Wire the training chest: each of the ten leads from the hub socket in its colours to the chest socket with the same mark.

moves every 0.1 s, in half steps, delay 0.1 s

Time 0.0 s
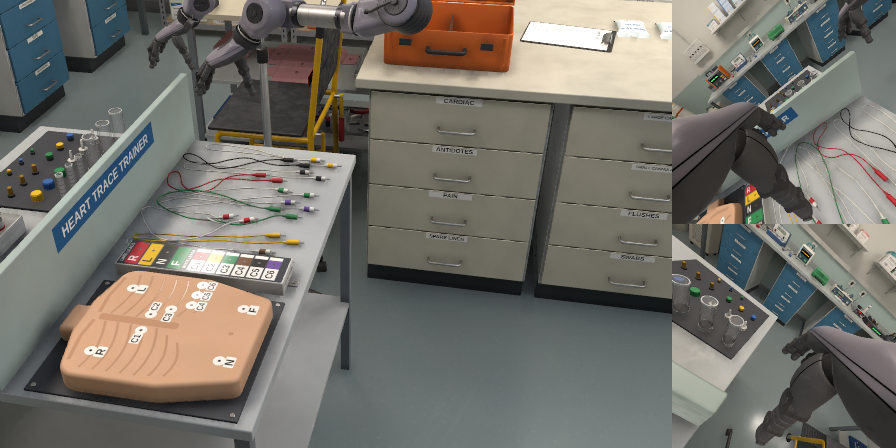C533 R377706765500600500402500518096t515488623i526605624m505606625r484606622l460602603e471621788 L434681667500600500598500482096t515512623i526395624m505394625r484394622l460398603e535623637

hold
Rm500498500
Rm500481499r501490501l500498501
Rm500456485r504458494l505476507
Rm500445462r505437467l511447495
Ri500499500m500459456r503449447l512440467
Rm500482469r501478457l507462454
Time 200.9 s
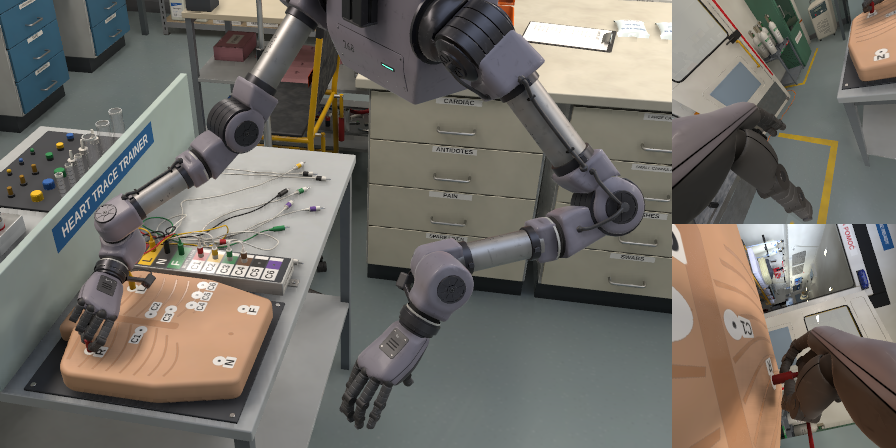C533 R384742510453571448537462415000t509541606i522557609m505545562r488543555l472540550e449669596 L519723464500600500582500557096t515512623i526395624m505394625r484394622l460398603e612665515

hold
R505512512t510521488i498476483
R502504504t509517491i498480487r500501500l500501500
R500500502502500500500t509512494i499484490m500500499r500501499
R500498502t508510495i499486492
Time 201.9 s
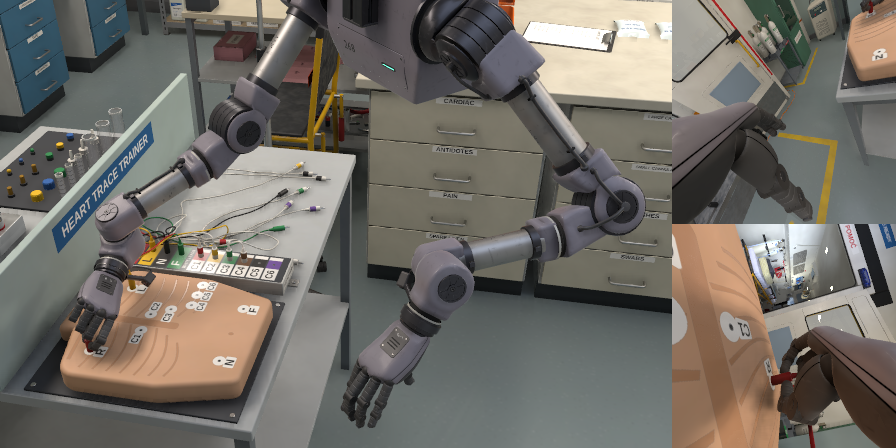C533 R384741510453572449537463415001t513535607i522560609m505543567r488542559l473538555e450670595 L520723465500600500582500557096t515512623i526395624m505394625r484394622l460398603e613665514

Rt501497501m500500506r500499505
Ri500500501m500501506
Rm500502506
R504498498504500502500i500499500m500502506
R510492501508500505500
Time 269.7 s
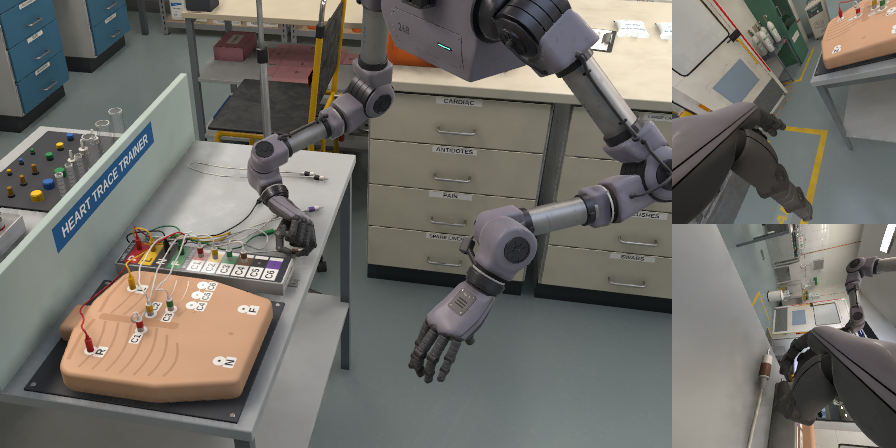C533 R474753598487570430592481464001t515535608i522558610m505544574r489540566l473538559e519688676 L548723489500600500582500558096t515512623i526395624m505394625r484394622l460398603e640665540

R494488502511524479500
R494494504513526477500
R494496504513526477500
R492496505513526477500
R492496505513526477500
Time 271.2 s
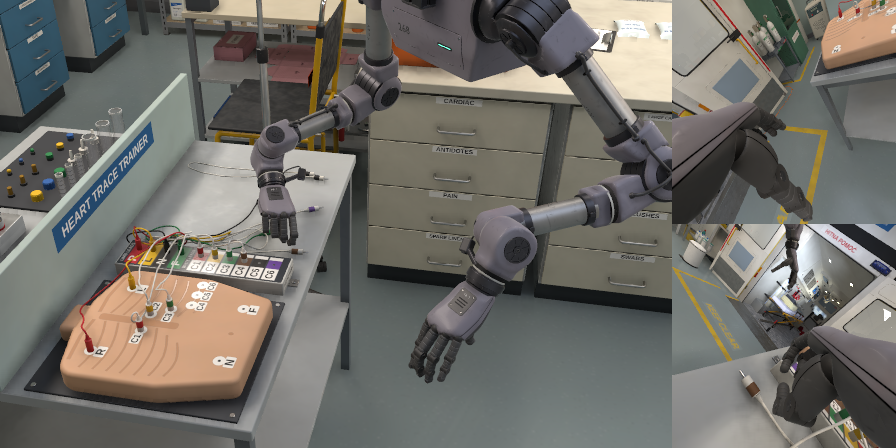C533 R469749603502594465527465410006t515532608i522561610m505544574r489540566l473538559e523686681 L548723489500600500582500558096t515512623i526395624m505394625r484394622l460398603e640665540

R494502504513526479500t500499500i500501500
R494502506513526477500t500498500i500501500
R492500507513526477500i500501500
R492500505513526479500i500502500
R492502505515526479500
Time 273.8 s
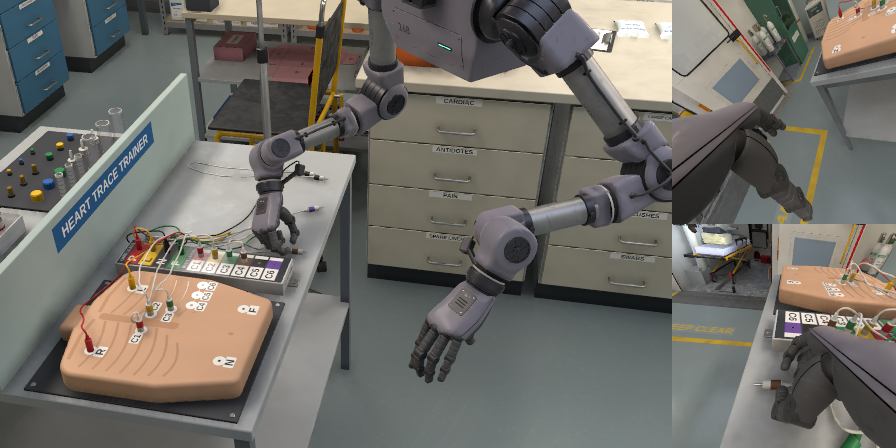C533 R473756607547588488458510410011t515528608i522565610m505544574r489540566l473538559e527688673 L548723489500600500582500558096t515512623i526395624m505394625r484394622l460398603e640665540

R502520500
hold
hold
Rt500504501i500498501
Rt500505501i500496501
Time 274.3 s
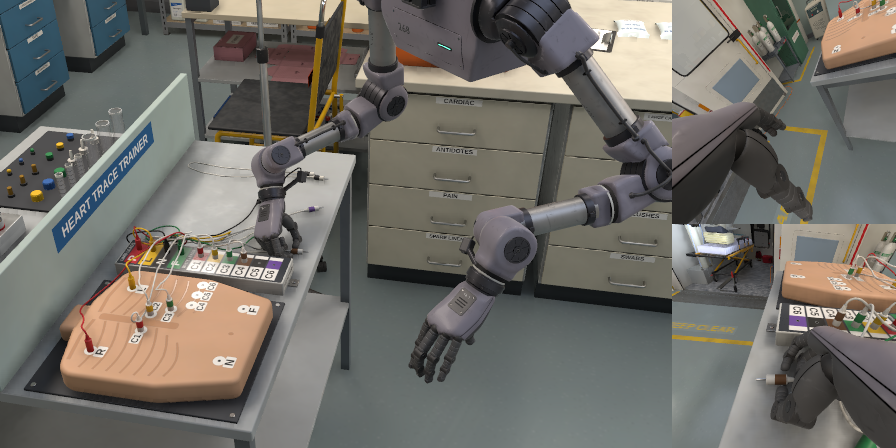C533 R474759607547588488458510410011t516528608i522564609m505544574r489540566l473538559e527688671 L548723489500600500582500558096t515512623i526395624m505394625r484394622l460398603e640665540

hold
R502506502i500495500
Rt499502500i499495500
hold
Rt499498500i500501500
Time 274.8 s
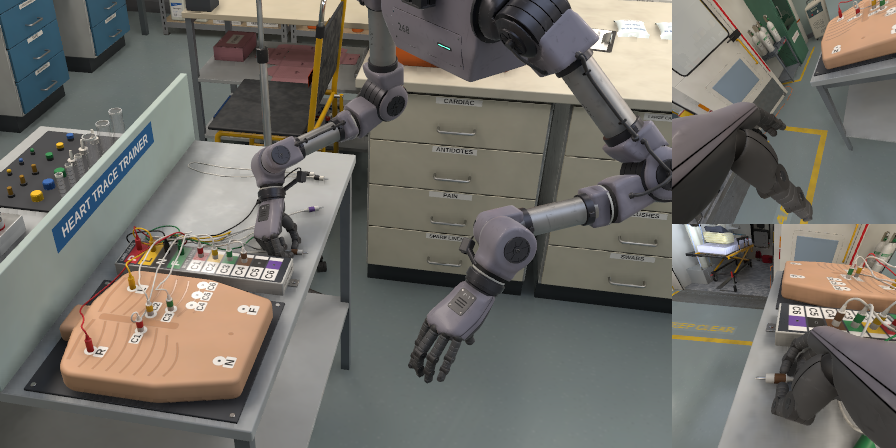C533 R473759607547588488458510410003t516532608i522558609m505544574r489540566l473538559e527688671 L548724489500600500582500558096t515512623i526395624m505394625r484394622l460398603e640665540

Rt500502499i500497499
Rt500506498i500494497m500500497r500500497l500500498
Rt500508498i499492497
Rm500500497r500500497l500500497
Rm500500497r500500497
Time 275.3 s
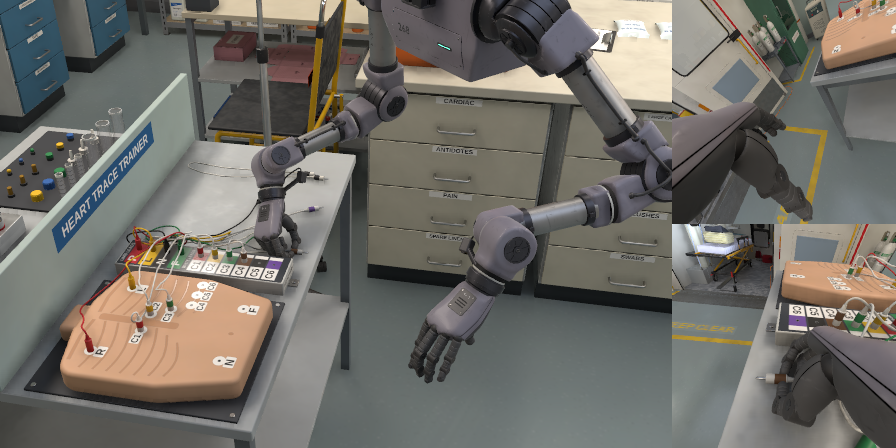C533 R473759607547588488458510410002t516533607i522555608m505544572r489540564l473538558e527688671 L548724489500600500582500558096t515512623i526395624m505394625r484394622l460398603e640665540

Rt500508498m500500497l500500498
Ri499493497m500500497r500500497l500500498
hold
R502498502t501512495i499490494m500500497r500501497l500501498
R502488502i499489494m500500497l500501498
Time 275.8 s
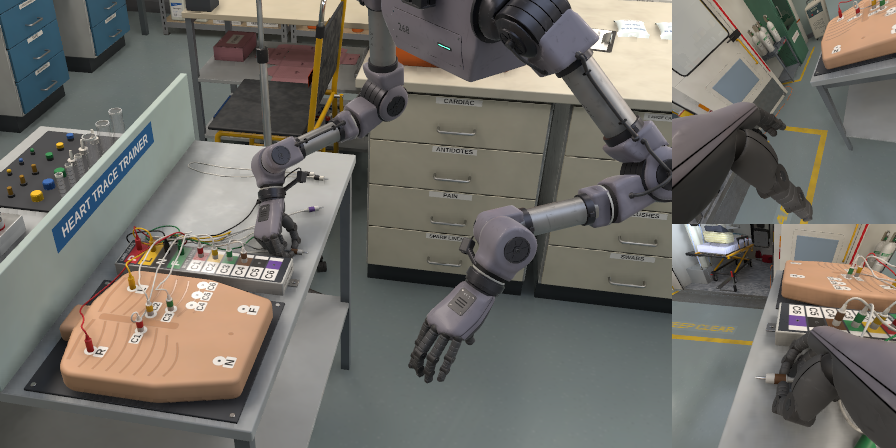C533 R473759607547588488458510410001t516533607i522555609m505544567r489540559l473538555e527688671 L548723489500600500582500558096t515512623i526395624m505394625r484394622l460398603e640665540

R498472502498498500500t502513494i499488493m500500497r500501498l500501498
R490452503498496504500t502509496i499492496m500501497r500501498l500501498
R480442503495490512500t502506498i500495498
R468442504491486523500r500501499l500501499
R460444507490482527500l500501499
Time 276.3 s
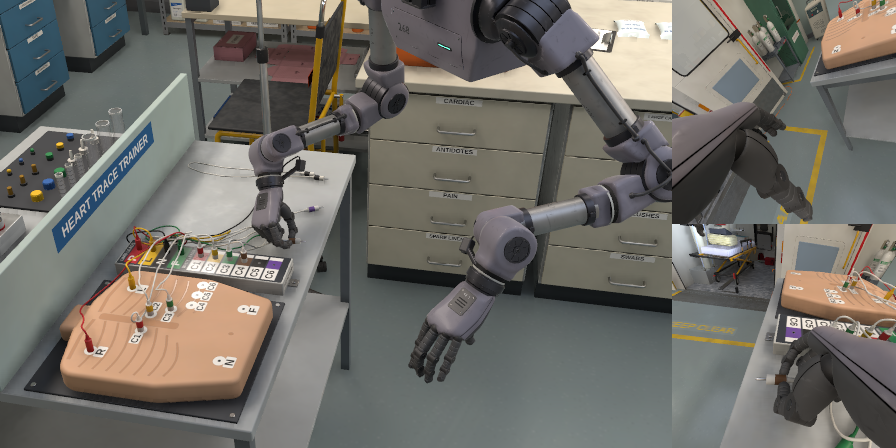C533 R472750608543589489461507408001t515534608i522555609m505545563r488542556l472539552e527688675 L548723489500600500582500558096t515512623i526395624m505394625r484394622l460398603e640665540

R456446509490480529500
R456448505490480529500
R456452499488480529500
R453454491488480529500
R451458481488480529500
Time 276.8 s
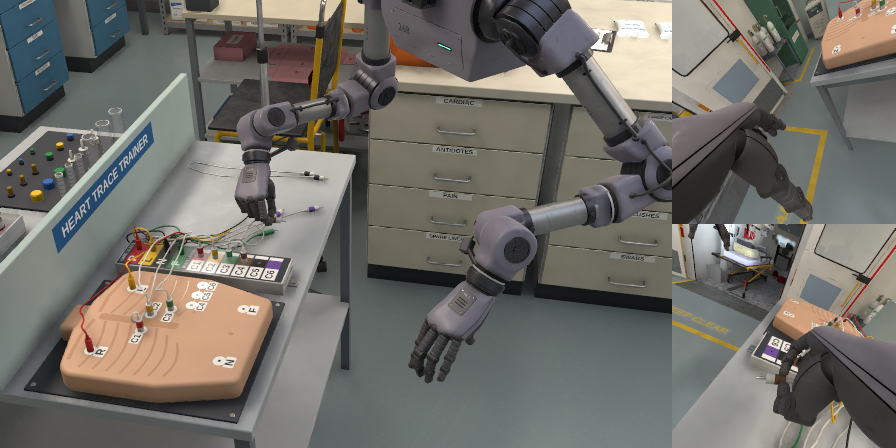C533 R460737609521597485478490403001t515534608i522555609m505545563r488543556l472540551e520686683 L548723489500600500582500558096t515512623i526395624m505394625r484394622l460398603e640665540

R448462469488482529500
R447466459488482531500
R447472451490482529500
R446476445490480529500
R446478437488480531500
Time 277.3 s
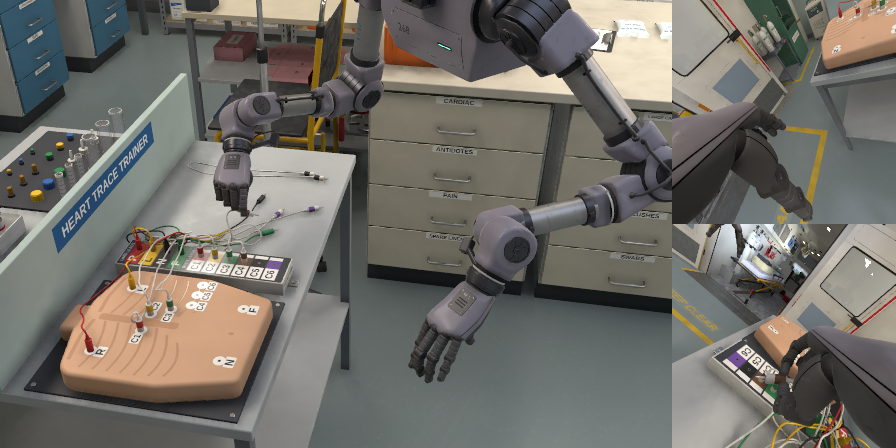C533 R445727600498597477500477403001t515534608i522555609m505545563r488543556l472540551e511687679 L548724489500600500582500558096t515512623i526395624m505394625r484394622l460398603e640665540

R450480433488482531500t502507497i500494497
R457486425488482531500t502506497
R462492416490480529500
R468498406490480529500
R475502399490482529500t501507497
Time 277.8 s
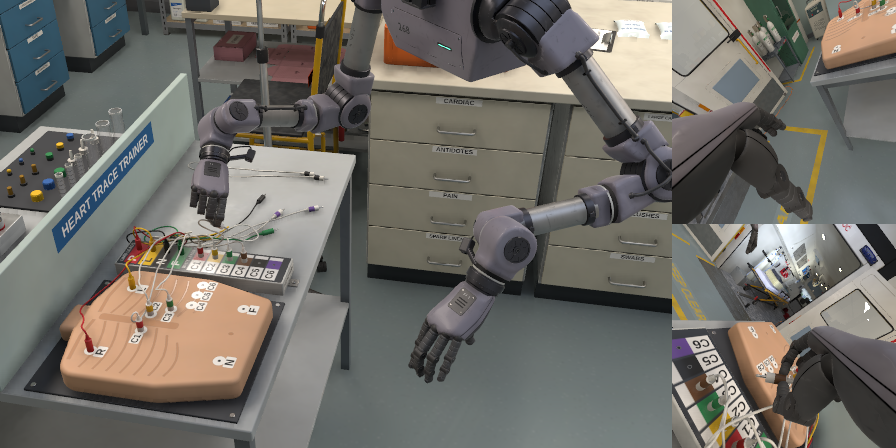C533 R432723581477591465524471407001t516534608i522555609m505545563r488543556l472540551e504689660 L548724489500600500582500558096t515512623i526395624m505394625r484394622l460398603e640665540

R481508399490484529500t501508497i499493496
R485510397490482527500t501510496i499491495
R483512399490482527500t502511495i499490494
R483512401490484527500t501513494i499488493
R489522417491488523500t502514493i499487492
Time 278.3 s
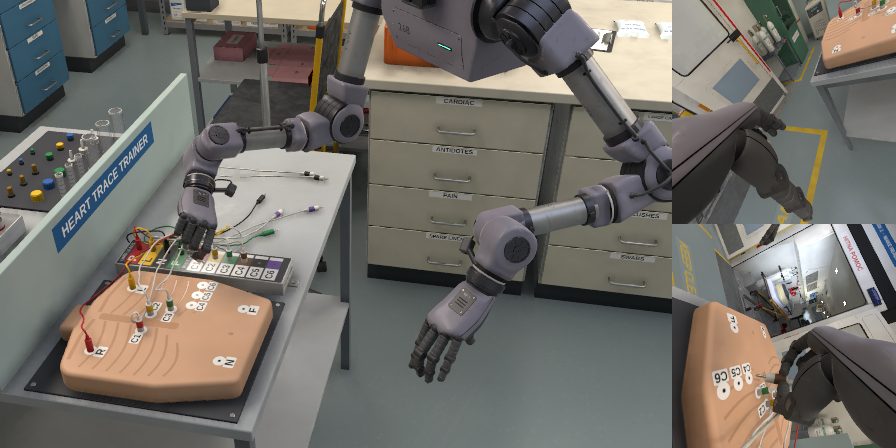C533 R426724554463580452546471416001t516534608i522555609m505545563r488543556l472540551e499686637 L548723489500600500582500558096t515512623i526395624m505394625r484394622l460398603e640665540

R492536444495492514500
R496544474498496506500
R499536492500498502500
R500520498t502512495i499489494
R500510500t501508497i499493496
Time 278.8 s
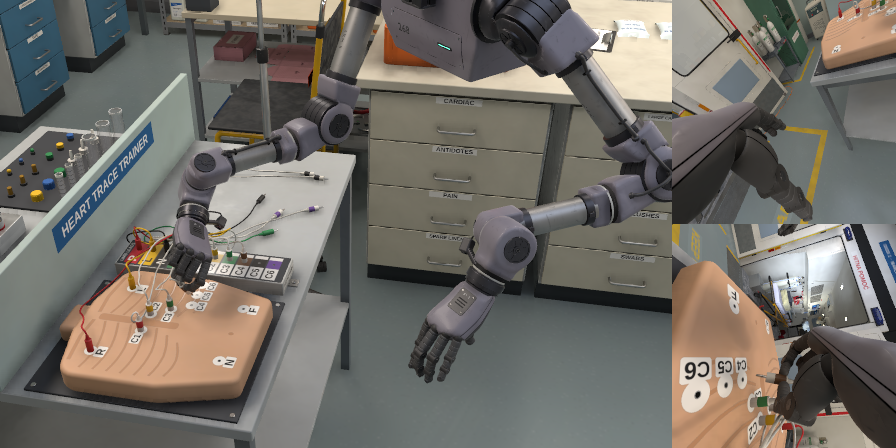C533 R424732541458573447555474421001t515534608i522555610m505545563r488543556l472540551e494682627 L548723489500600500582500558096t515512623i526395624m505394625r484394622l460398603e640665540

Rt501507498i499494497
Rt501507497
hold
R502504500500500506500
R502512498501498516500
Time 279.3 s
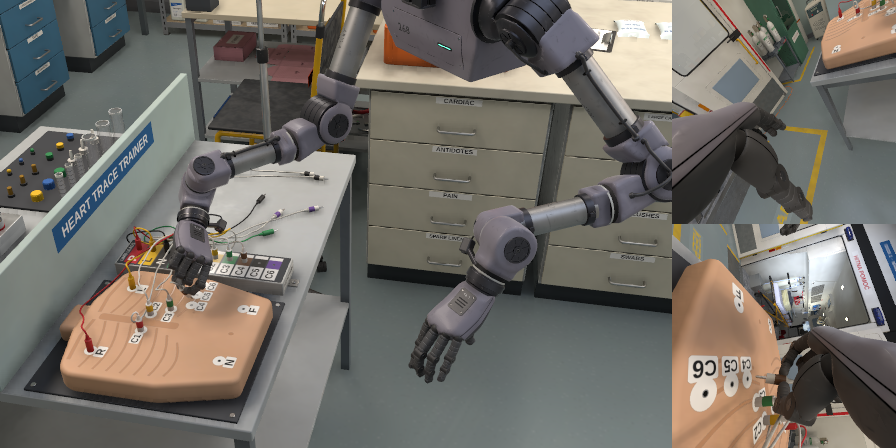C533 R424733541458573447555474421001t515534609i522555610m505545563r488543556l472540551e493682627 L548724489500600500582500558096t515512623i526395624m505394625r484394622l460398603e640665540

R504516496503498518500
R499516492
R497512490
R495508492
R500506498
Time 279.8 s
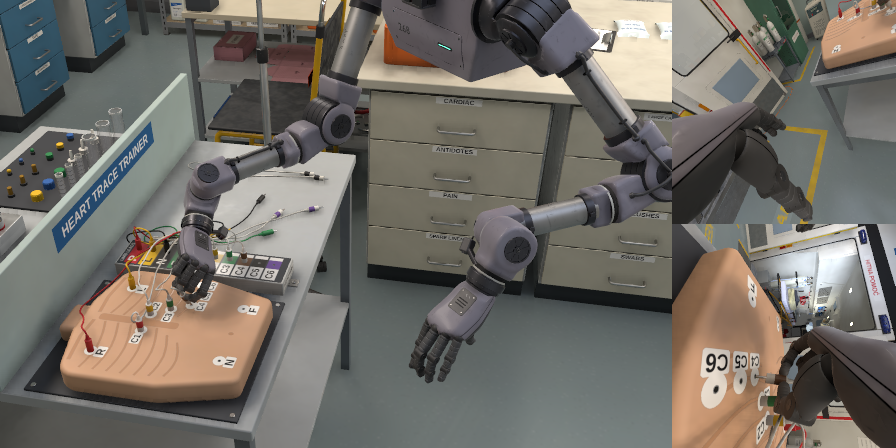C533 R423737539451570447558480421001t515534608i522555610m505545563r488543556l472540551e494681626 L548723489500600500582500558096t515512623i526395624m505394625r484394622l460398603e640665540

R504502504502500498500
R509500509
R511500511504500498500
R511502513504500496500t502508497i500493496
R511502513504500496500
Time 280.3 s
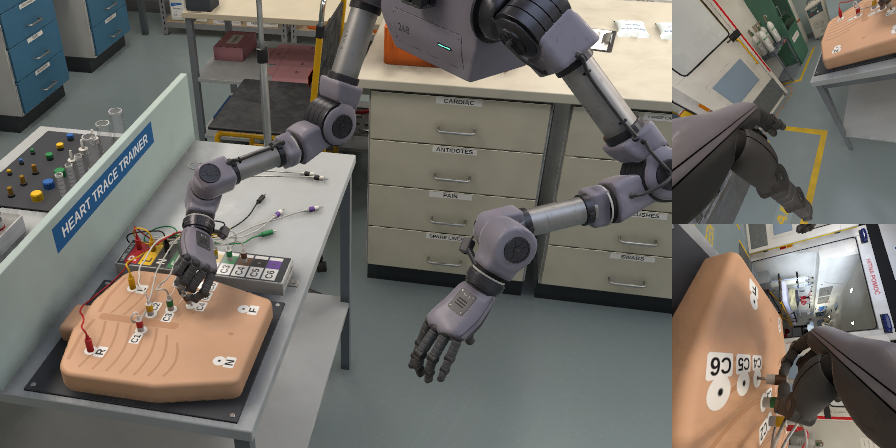C533 R425737541452571448558481420001t514534608i522555610m505545563r488543556l472540551e496682626 L548723489500600500582500558096t515512623i526395624m505394625r484394622l460398603e640665540

R509502511t502509496i499491495
Rt503511495i499490494
Rt502507497i499493496
hold
hold
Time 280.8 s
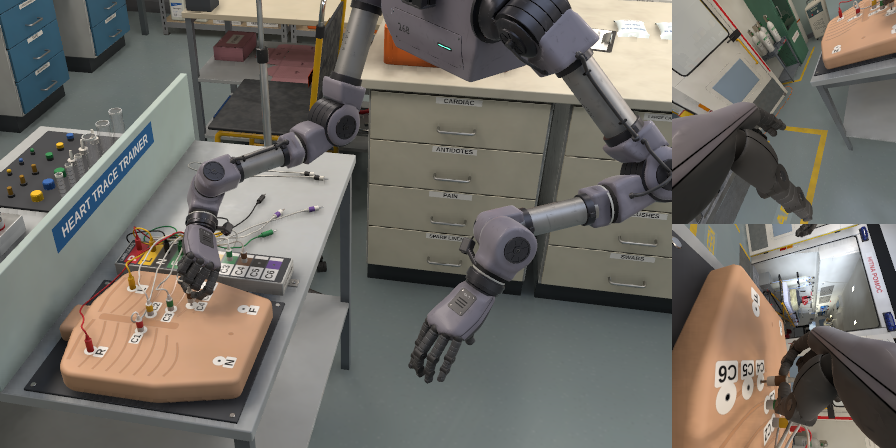C533 R426737542453573449557481420001t514534609i522555610m505545563r488543556l472540551e497683627 L548723489500600500582500558096t515512623i526395624m505394625r484394622l460398603e640665540

R500506504t503511495i499490494m500500501
R500512506500500498500t504516492i499485490r500500501l500500501
R501518508496500494500t505521489i499481486
R501524510491500491500t506523487i498479484
R499528510489500489500t507525485i498477481m500500499r500500499l500500499
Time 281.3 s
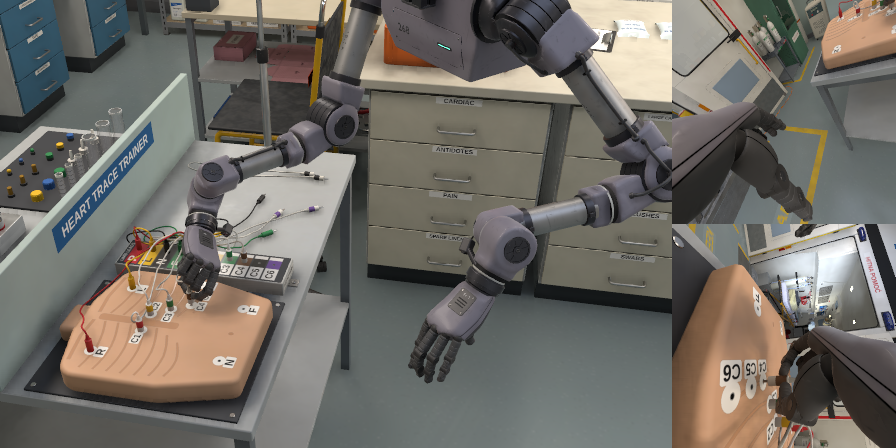C533 R426739543454573448557479420001t513534608i522555610m505545563r488543556l472540551e496683628 L548723489500600500582500558096t515512623i526395624m505394625r484394622l460398603e640665540

R499528512491500487500t508526483i498475478
R499526512493500490500t510525485i498474477
R501522512498500494500
R503520512t510524485i498474478
R505520512
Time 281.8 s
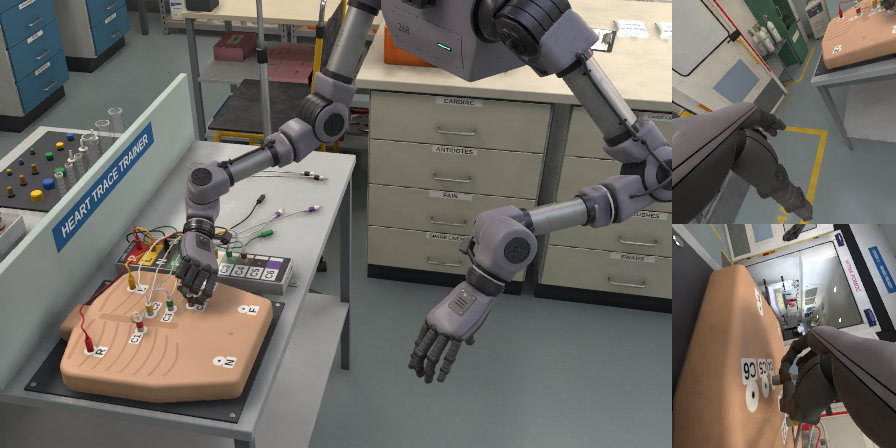C533 R426741543460571442555468423000t509538607i522557611m505545563r488543556l472540551e491682630 L548723489500600500582500558096t515512623i526395624m505394625r484394622l460398603e640665540

R505520514502500500500
R505520516
R503520516
hold
R501520514
hold
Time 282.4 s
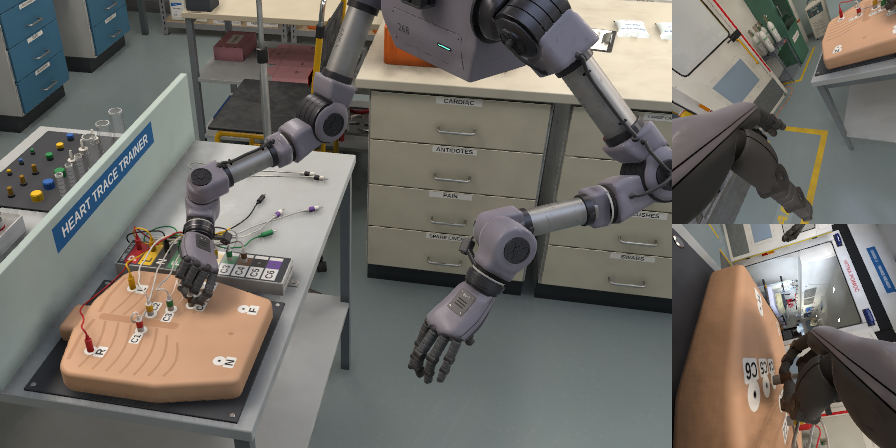C533 R426742543461571442554467423000t509539606i522557611m505545563r488543556l472540551e491682631 L548723489500600500582500558096t515512623i526395624m505394625r484394622l460398603e640665540

hold
R501510508t510521487i498473479
R500502502t509517490i498476483r500501500
R498498500t508513493i498480487m500501499r500501499l500501499
R498498500t508511495i499483489
Rt507506497i499488492m500499502r500499502l500499502
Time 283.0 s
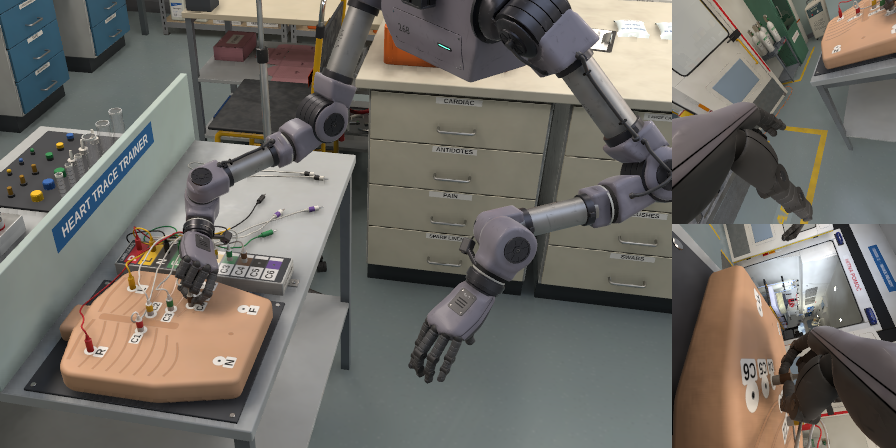C533 R426741543461572443554468422000t509538607i522557611m505545562r488543555l472541550e491682630 L548723489500600500582500558096t515512623i526395624m505394625r484394622l460398603e640665540

Rt505498500i500499496m500499506r500497506l500499504
Rt504492501i501507498m500499508r500498506l501498507
Rt504491501i501508499r500497507l500499505
Rt503492501i501507500m500500507r500499506l500499505
Rt501497500i500503500m500499506r500500505l500499503
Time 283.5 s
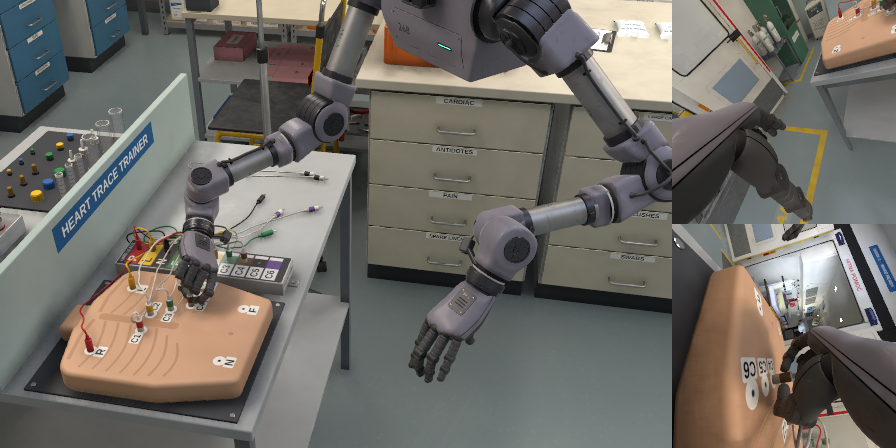C533 R426741544461572443554468422009t514530608i522563609m505544569r489540563l473539557e491682630 L548723490500600500582500558096t515512623i526395624m505394625r484394622l460398603e640665540

Ri500500501m500499506
R502500498i500499500m500500505r500500501
R504496500502500502500i500499500m500501505
R510488505506500506500i500501500m500502504
R519478517511500511500i500501500
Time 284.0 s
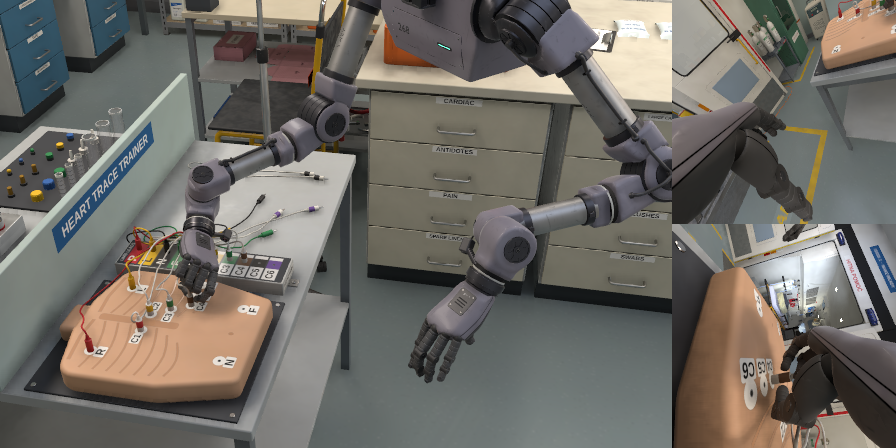C533 R426741544460572444555470422010t515528608i522564610m505543577r489540566l473538559e492682630 L548723489500600500582500558096t515512623i526395624m505394625r484394622l460398603e640665540

R526470532515502513500m500500499
R532474560512504507500m500500497
R531482582508506499500t500499500
R531490600505508492500m500500498
R529494602503510488500
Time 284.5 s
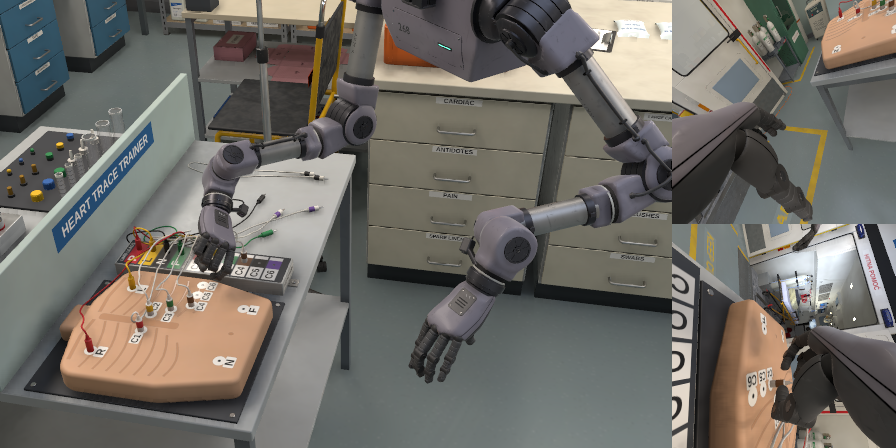C533 R433735559455575452554480418011t515528608i523565610m505544575r489540566l473538559e507688639 L548723489500600500582500558096t515512623i526395624m505394625r484394622l460398603e640665540

R531498602503512486500
R531500602503512482500
R531500604505514480500
R529500604505516478500
R531502604504518476500
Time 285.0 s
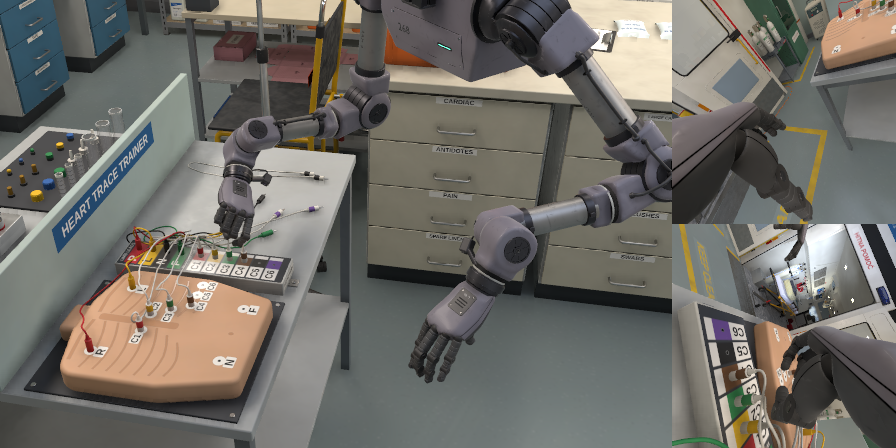C533 R442734587462583460540476412012t515528608i523565610m505544574r489540566l473538559e516690664 L548723489500600500582500558096t515512623i526395624m505394625r484394622l460398603e640664540

R531504604506518476500
R529506604506520476500
R529506602506520474500
R529506604506520472500
R529506606506522472500
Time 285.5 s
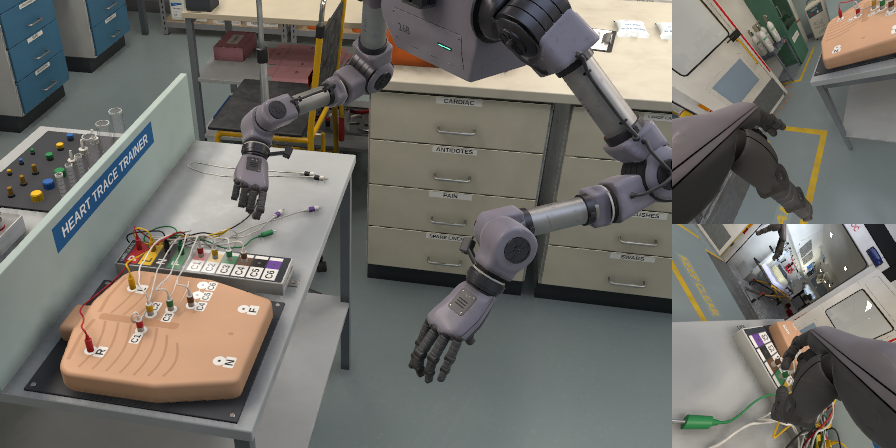C533 R450735614476593470518474405012t515528608i523565610m505544574r489540566l473538559e519680695 L548723489500600500582500558096t515512623i526395624m505394625r484394622l460398603e640664540

R529506602506522472500
R529508602506522472500
R529508604506522472500
R529510604506522472500
R529514602506522472500
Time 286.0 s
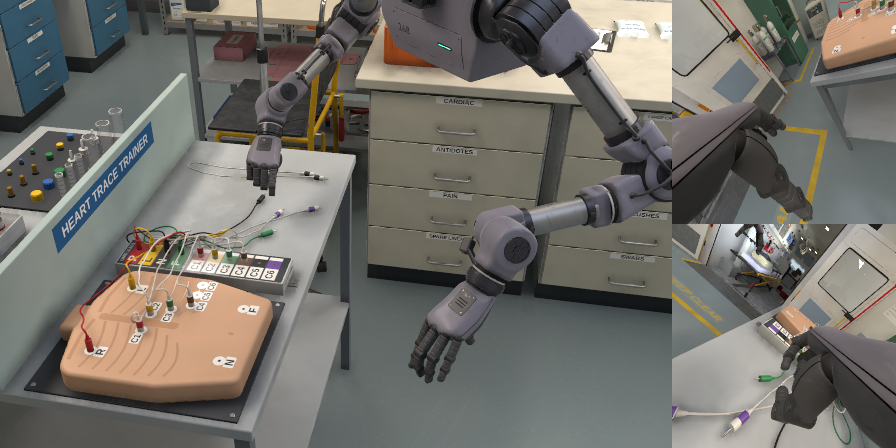C533 R459737642496598478492478403012t515528608i523565610m505544574r489540566l473538559e511656723 L548724489500600500582500558096t515512623i526395624m505394625r484394622l460398603e640664540

R529516604506522470500
R527518600508520469500
R526520596508522469500
R526522589506524470500
R526524589506524470500
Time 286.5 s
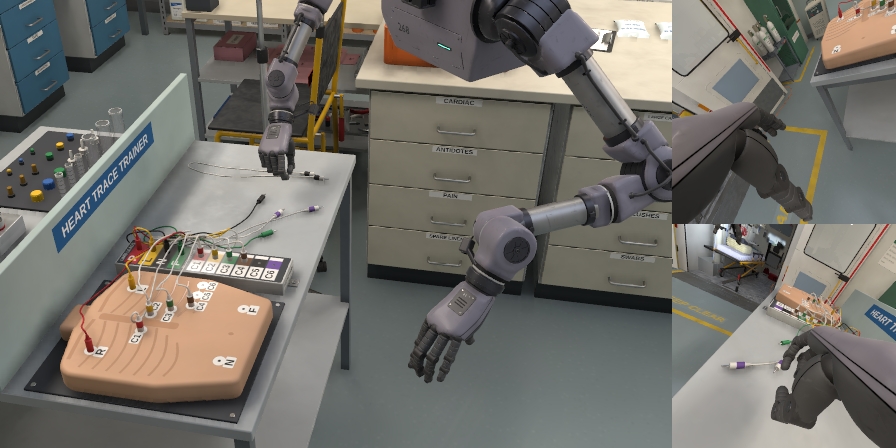C533 R467742669518597483467490406012t515528608i523565610m505544574r489540566l473538559e494631733 L548723489500600500582500558096t515512623i526395624m505394625r484394622l460398603e640665540

R524528585506522470500
R523530581506522468500
R521528569506520472500
R518526561506518476500
R513518543505512484500
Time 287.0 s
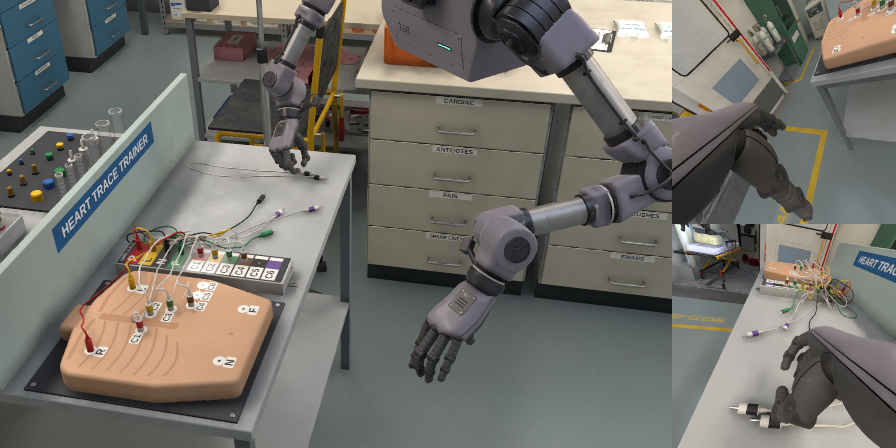C533 R474749689539590482449505414012t515528608i523565610m505544574r489540566l473538559e496632733 L548723489500600500582500558096t515512623i526395624m505394625r484394622l460398603e640665540

R508512528503508490500
R503504512
R500502504
hold
hold
R506502498500496500500
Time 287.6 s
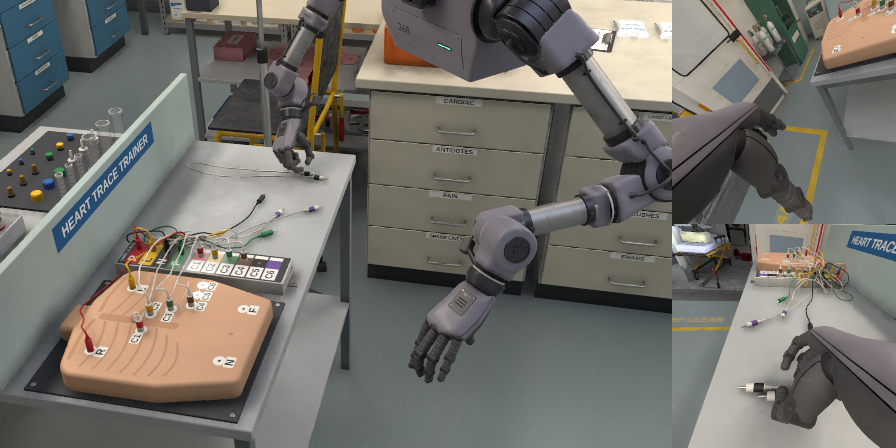C533 R476751695544588481445510417012t515528608i523565610m505544574r489540566l473538559e498635733 L548723489500600500582500558096t515512623i526395624m505394625r484394622l460398603e640665540

R514504495500490500500t500501500
R525506490500482500500i500499500
R535510488500476500500
R541512487500472500500t501502499i500498499m500500499r500500499
R541516487500472498500t500501500i500499500m500499500
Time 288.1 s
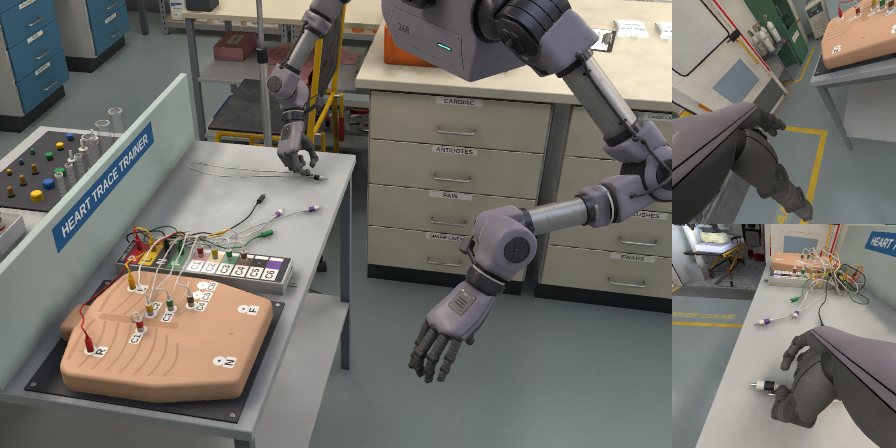C533 R480753693546588487455510411011t515528608i522565610m505544574r489540566l473538559e501637733 L548723489500600500582500558096t515512623i526395624m505394625r484394622l460398603e640665540

R531522490500480498500
R518526493500490500500
R506524500r500500501
R500520500m500501500
R500512500
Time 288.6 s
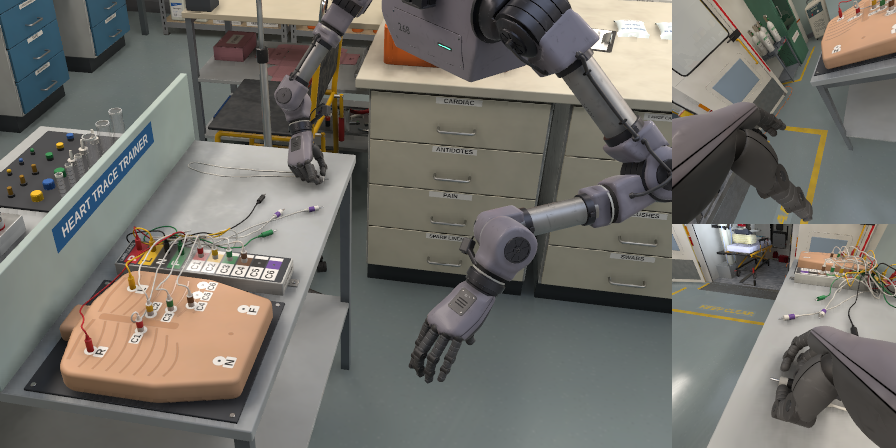C533 R487758691548587493468510406009t515529608i522564610m505543574r489540566l473538559e508645730 L548723489500600500582500558096t515512623i526395624m505394625r484394622l460398603e640665540

Rt500499500
Rt500503500i500497500m500500502
Rt500504501i500496501
Ri500496501
R502506502t500499500i500496500
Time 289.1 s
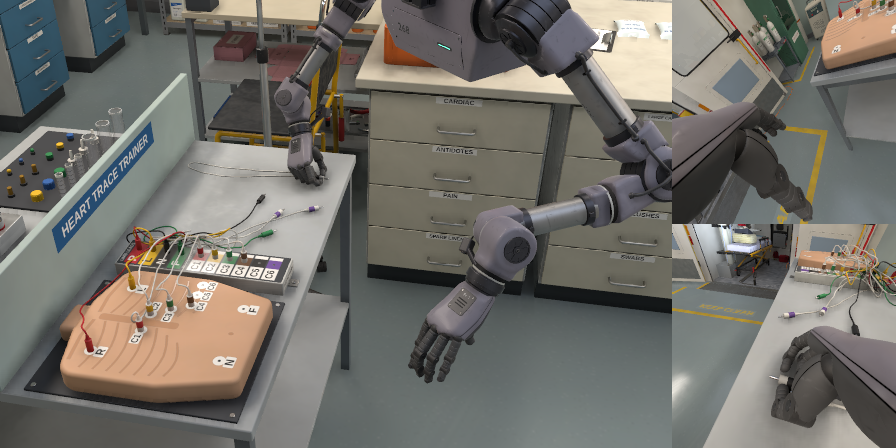C533 R487759691548587493468510406007t516530608i522561609m505544573r489540566l473538559e509646729 L548724489500600500582500558096t515512623i526395624m505394625r484394622l460398603e640665540

Ri499495500
hold
Ri499496501
Rt499503500i500500499r500500499
Rt500506499i500498498m500500497r500500497l500500498
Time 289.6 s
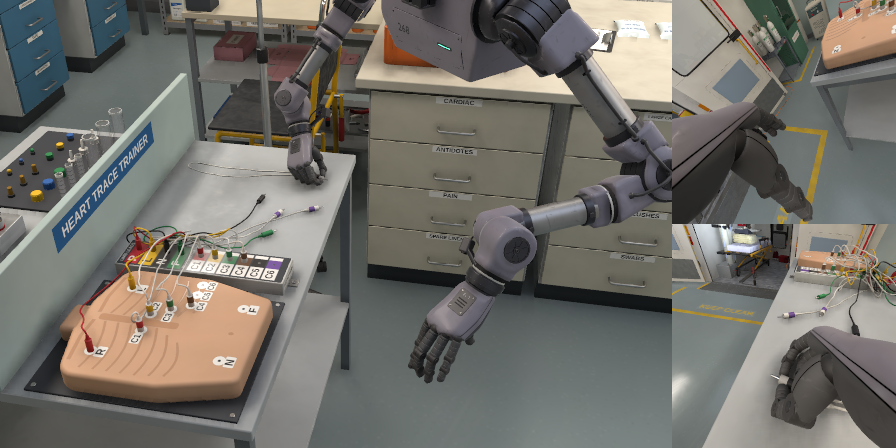C533 R487759691548587493468510406005t516530608i522555609m505544574r489540566l473538559e509646729 L548723489500600500582500558096t515512623i526395624m505394625r484394622l460398603e640665540

Rt500509498i499495497
Rt500508498m500500497r500500497l500500497
Rt500508498i500494497m500500497r500500497
Rm500500497r500500497l500500498
Ri499494497m500500497r500500497l500500498
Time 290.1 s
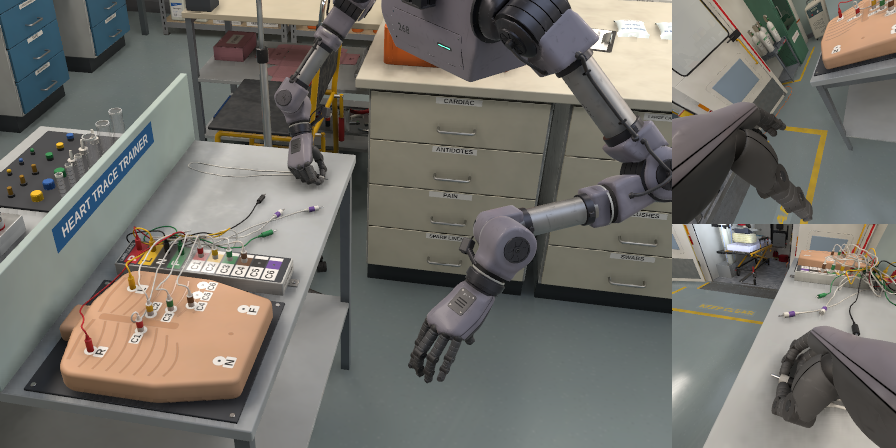C533 R487759691548587493468510406002t516532607i522555608m505544570r489540562l473538556e509646729 L548724490500600500582500558096t515512623i526395624m505394625r484394622l460398603e640665540

hold
Rm500500497r500501497l500501498
hold
R500498500m500500497r500501498l500501498
R500490500
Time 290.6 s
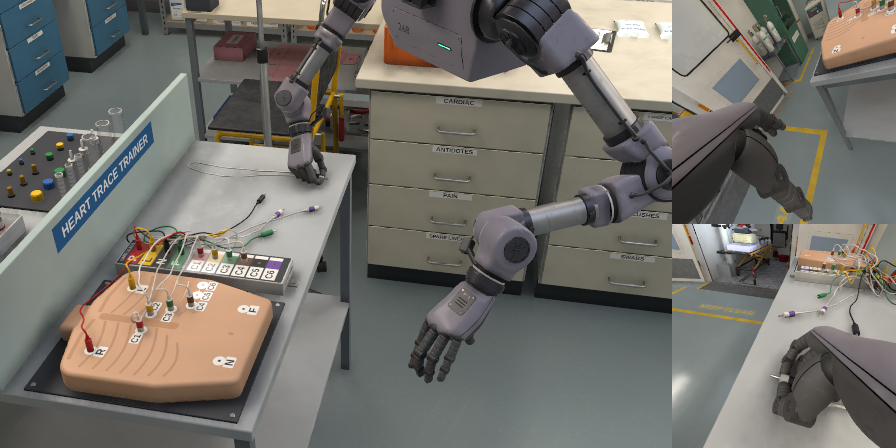C533 R487759691548587493468510406002t516533607i522555608m505544566r488541558l473539553e509646729 L548724490500600500582500558096t515512623i526395624m505394625r484394622l460398603e640665540

R505482488t501507498i499493497m500501498r500501499l500501498
R512482471t502504499i500495498m500501498r500501499
R521488459500498498500t502502500i500497499r500501499l500501499
R523498454m500500501r500501500
R516508465r500500501l500500501
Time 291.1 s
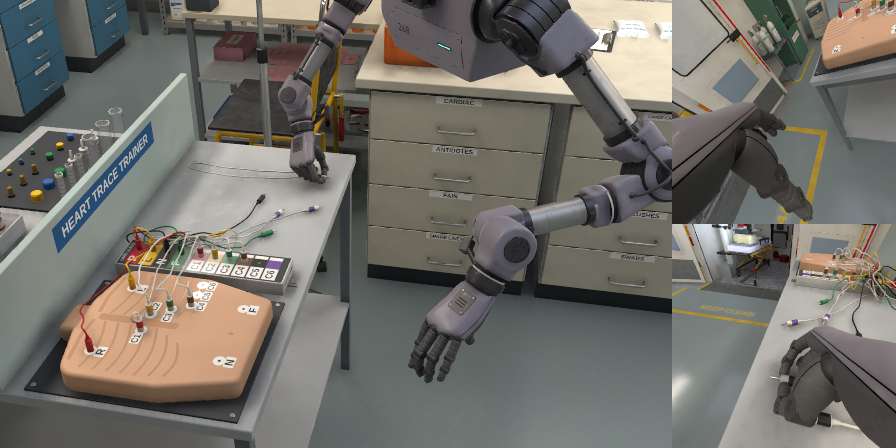C533 R490756686549587494469511406002t515533608i522555609m505545563r488542556l472540551e509643731 L548723489500600500582500558096t515512623i526395624m505394625r484394622l460398603e640665540

R507516484
R502516496t501502499i500498499
Rt500501500i500499500m500500499r500500499l500500499
Rt500499500i500501500
hold
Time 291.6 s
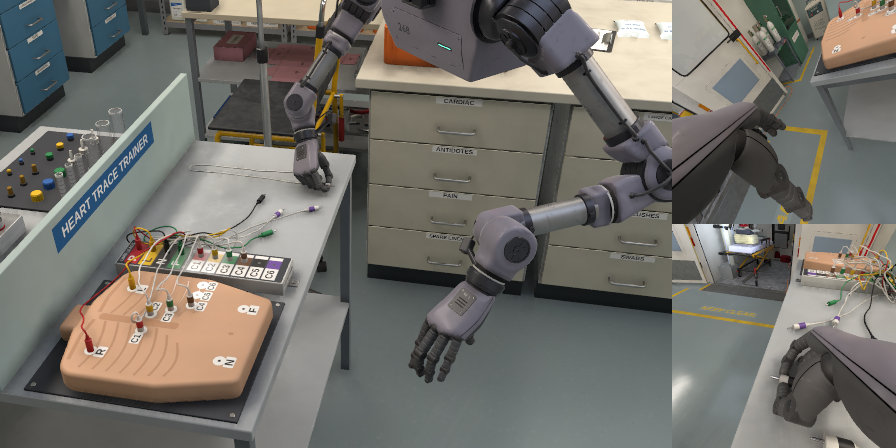C533 R492759682549587494469511405003t515532608i522556610m505545564r488542557l472540552e514648729 L548723489500600500582500558096t515512623i526395624m505394625r484394622l460398603e640665540

Rt500499500i500501500
Rt500498500i500501500
Rt500494500i500506500r500500501l500500501
Rt501496500i501507500m500499505r500499505l500499504
Rt500498500m500500506l501498505
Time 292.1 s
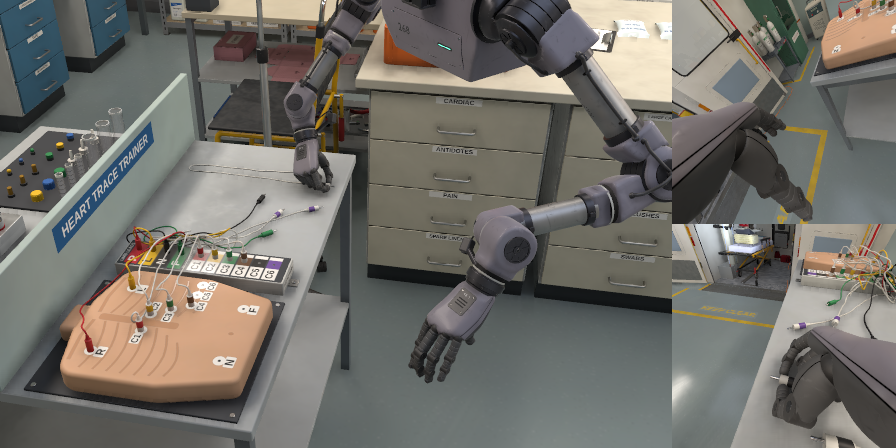C533 R492759682549587494469511405008t515529608i522559610m505545563r488542556l472540551e514648729 L548723489500600500582500558096t515512623i526395624m505394625r484394622l460398603e640665540

Rt500502500i500502500m500500506r500499505l501498506
R500494500m500500506r500499505
R500486500m500499505l500500503
R496482502500506500500r500499503
R490486505500514500500l500500501
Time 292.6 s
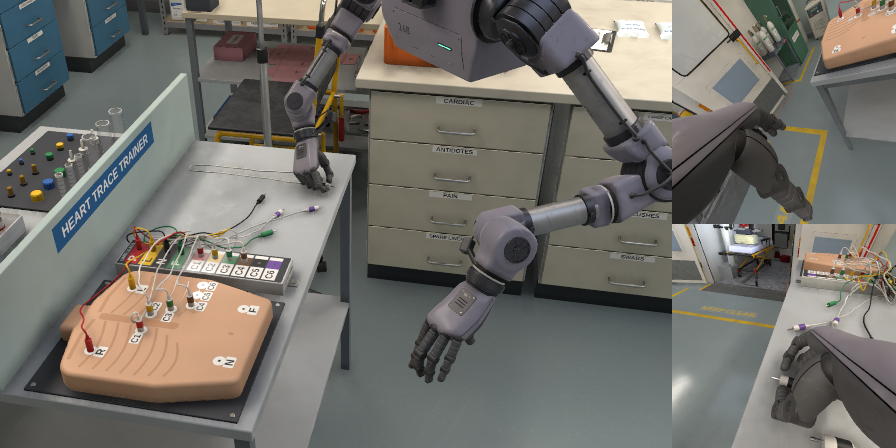C533 R492757682549587494469511405010t515529608i522564610m505544573r489540564l473537558e513647730 L548723489500600500582500558096t515512623i526395624m505394625r484394622l460398603e640665540

R484490507500522500500r500500501l500500501
R479494509500530500500
R477496512500532502500
R479496511500532502500
R483496509500524500500
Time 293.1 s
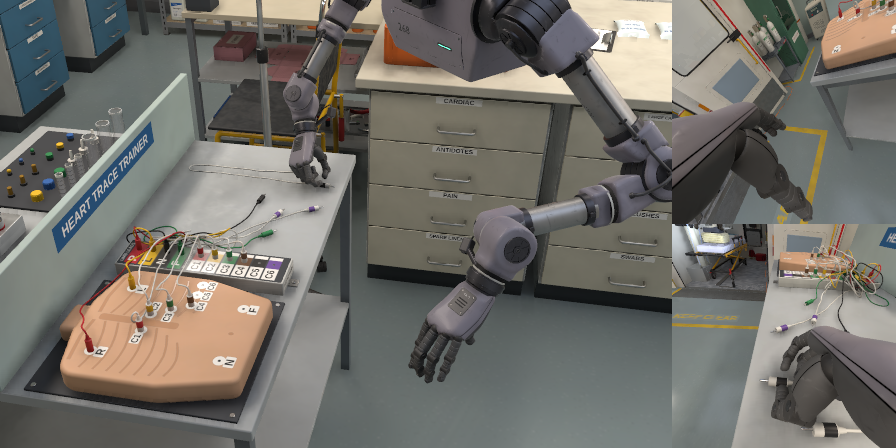C533 R487755683546587484450511414010t515529608i522564610m505543574r489540566l473538560e509640732 L548723489500600500582500558096t515512623i526395624m505394625r484394622l460398603e640665540

R488498505500516500500
R494500502500508500500
R498500500500504500500
hold
hold
